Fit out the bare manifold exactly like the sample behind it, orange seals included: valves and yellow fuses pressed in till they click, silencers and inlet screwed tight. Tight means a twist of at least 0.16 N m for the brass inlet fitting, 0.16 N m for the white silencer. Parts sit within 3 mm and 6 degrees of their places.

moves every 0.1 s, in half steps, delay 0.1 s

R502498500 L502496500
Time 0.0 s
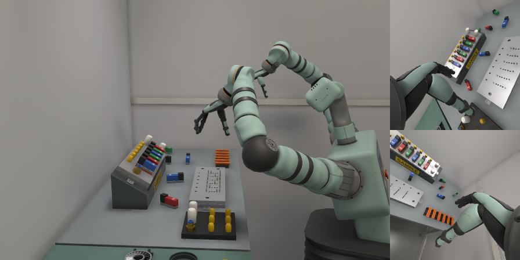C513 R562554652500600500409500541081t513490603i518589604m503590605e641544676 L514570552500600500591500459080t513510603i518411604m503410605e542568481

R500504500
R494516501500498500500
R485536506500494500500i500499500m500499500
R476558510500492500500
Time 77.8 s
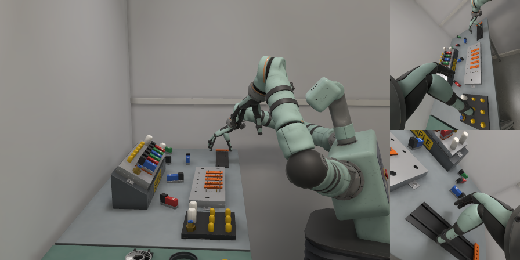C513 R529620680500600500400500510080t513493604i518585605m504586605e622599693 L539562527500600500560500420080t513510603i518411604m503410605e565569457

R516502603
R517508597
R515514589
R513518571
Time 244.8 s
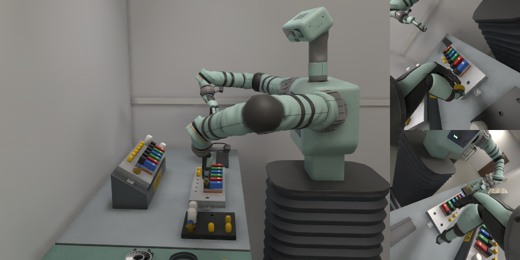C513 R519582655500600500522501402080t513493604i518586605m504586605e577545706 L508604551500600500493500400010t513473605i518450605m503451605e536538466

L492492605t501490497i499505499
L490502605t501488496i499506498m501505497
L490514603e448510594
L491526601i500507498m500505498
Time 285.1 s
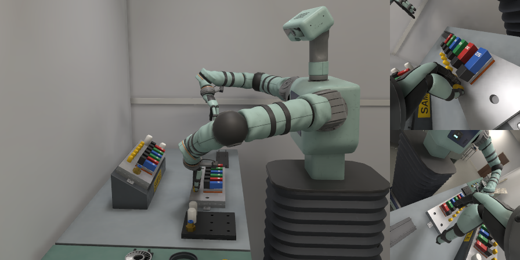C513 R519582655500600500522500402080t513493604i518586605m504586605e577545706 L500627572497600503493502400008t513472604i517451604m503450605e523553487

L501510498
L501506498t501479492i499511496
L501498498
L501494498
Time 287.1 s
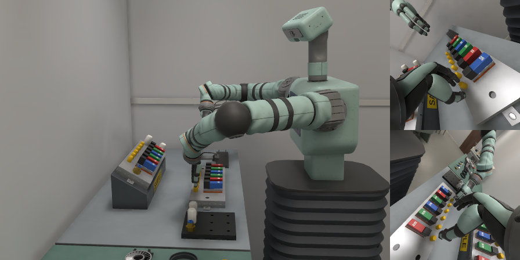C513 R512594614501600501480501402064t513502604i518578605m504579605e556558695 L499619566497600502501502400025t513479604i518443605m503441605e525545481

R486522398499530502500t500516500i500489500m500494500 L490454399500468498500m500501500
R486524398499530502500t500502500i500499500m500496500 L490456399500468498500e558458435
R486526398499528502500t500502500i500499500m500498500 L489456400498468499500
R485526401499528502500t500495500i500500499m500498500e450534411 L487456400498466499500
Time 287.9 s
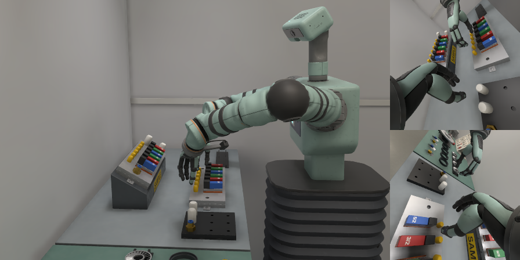C513 R505606569501600500441501419049t513511604i518571605m504573605e532569661 L494600523498600501548502412024t513479605i518442605m503442605e553529454

R485526403499528502500t500498500i500498500 L489454402498466499500
R486524405499530504500t500499500m500498500 L487456404500468498500
R487522413499528502500t500505500i500496500m500497500 L489458410500470498500
R489520420499524502500t500501500i500498500 L491460418498472499500
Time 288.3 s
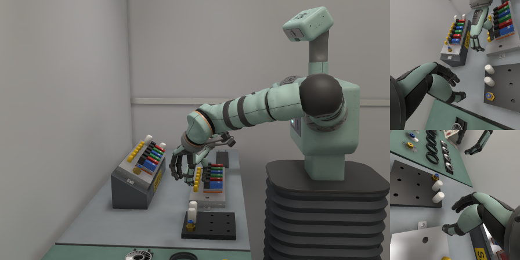C513 R501613545501600501423501436042t513513604i518567605m504569605e528572631 L491589498499600501571501429024t513479605i518442605m503442605e570525447

R491516436499518502500t500502500i500498500 L493466434498476499500
R493510452499514502500t500498500m500497500 L494474450500482500500
R495506468499512502500 L496480466500488500500
R497504480500508502500 L499486480498492500500
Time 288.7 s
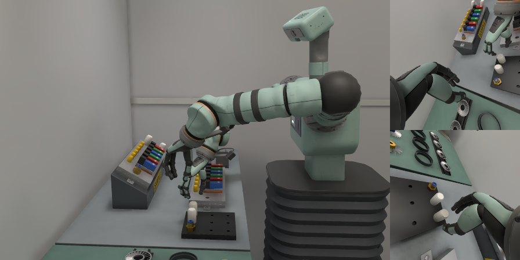C513 R499617532501600500416501446038t513515604i518565605m504566606e531573618 L489583483500600501581500442024t513479605i518442605m503442605e575525446

R500500490 L500492492
R501498498
L503496503500500500500
hold
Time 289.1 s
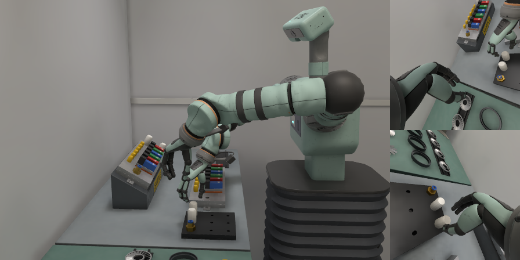C513 R498617529500600500414500448038t513514604i518565605m504565605e531573615 L489582481500600500583500444024t513479605i518442605m503442605e575524446

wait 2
R503496503 L503496503
L503496505
L501496506
hold
L503496503
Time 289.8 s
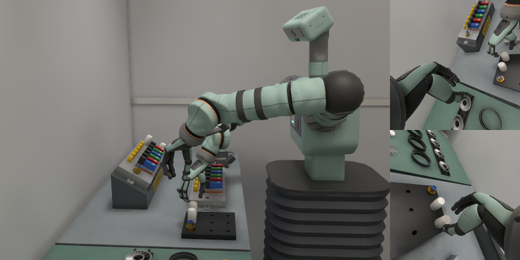C513 R498617529500600500414500448038t513514604i518565605m504565605e531573616 L489582482500600500583500444024t513479605i518442605m503442605e575524446

hold
hold
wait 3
R503508503
R503520503
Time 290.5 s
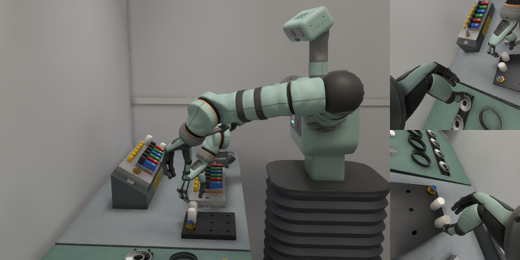C513 R498618529500600500414500448038t513514604i518565605m504565605e531573616 L489582482500600500583500444024t513479605i518442605m503442605e575524446

R503528503499500502500
R503530503t500502500i500497500m500497500
R502526501t500508500i500492500m500491500
R502518501t500504500i500497500m500498500
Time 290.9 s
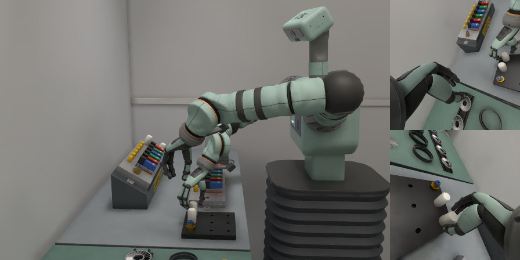C513 R498625530499600500414499448033t513516605i518562605m504561606e533577616 L489582482500600500583500444024t513479605i518442605m503442605e575524446

R502508501t501517496i500490498m500495498
Rt500502500i500497500m500496500
R503498503t499502500i500496500
Rt500501500i500499500m500501500
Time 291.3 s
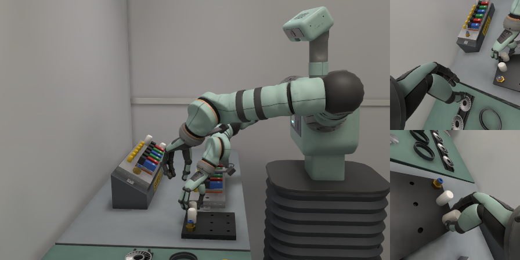C513 R498626530499600500414499448022t513523604i518557605m504557605e533578616 L489582482500600500583500444024t513479605i518442605m503442605e575524446

Rt502519494i499490497m500497498
Rt504532485i499481492m500492495
Rt504535482i499477490m500488495
Rt504534482i499475489m500487495
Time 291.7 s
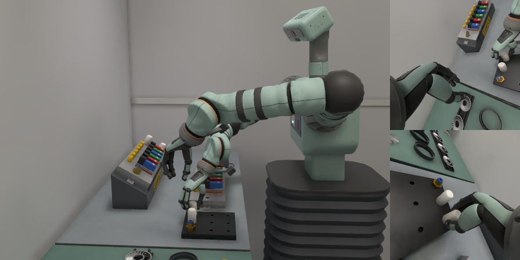C513 R498627530499600500414499448018t513526603i517556605m503557604e533578616 L489582482500600500583500444024t513479605i518442605m503442605e575524446

R500494502t504533483i500476490
R501486504t504531484i499477491m501488496
R502474508500498500500t503529486i500479492m501490496
R505464528500488500500t500526488i505481493m502492497
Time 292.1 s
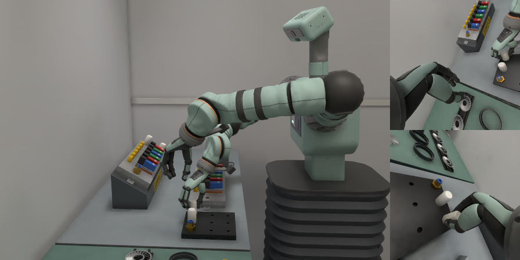C513 R498624530500600500415499448017t516526603i513556604m502555604e532577617 L489582482500600500583500444024t513479605i518442605m503442605e575524446

R505456548500476500500t498524490i504482494m502493498
R507452564500468500500t498522492i500484495m501494498
R509452574500464500500t499520492i499486495 L503496503
R510458578500462498500t500519493i499487496
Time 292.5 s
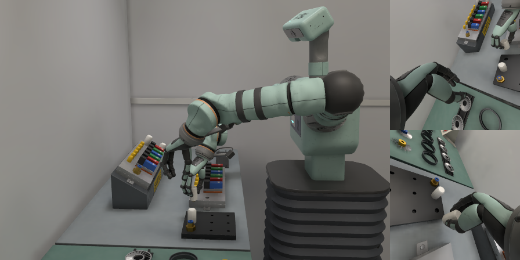C513 R499615543499600499428499430018t512525604i518555605m503557605e529574633 L489582482500600500583500444024t513479605i518442605m503442605e575524446

R508466578501462498500t501518494i499488497
R508474576502462500500t502517494i499489496
R508480578502462500500m501493497
R509486580500462498500i500489497m501494498
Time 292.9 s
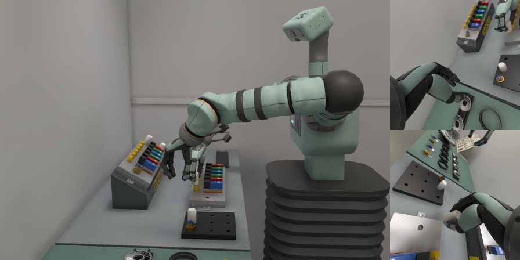C513 R501609560499600500451499413019t512525604i518555605m503557605e530570652 L489582482500600500583500444024t513479605i518442605m503442605e575524446

R509490580500462498500t502519493i500488496m501493497
R509494580501462498500t503523491i499486495m500492497
R509496580501462498500i499485495m500491497
R509498580500462498500t503524491i499484495m500490497
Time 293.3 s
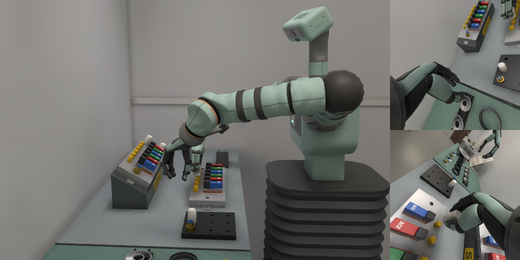C513 R502608577499600500477500403018t512525604i518555605m503557605e535568667 L489582482500600500583500444024t513479605i518442605m503442605e575524446

R509496580500462500500
R509498580502462500500
R509498580501460498500t504522492i499486495m500491497
R509498580500460498500t503520493i499487496m500492497
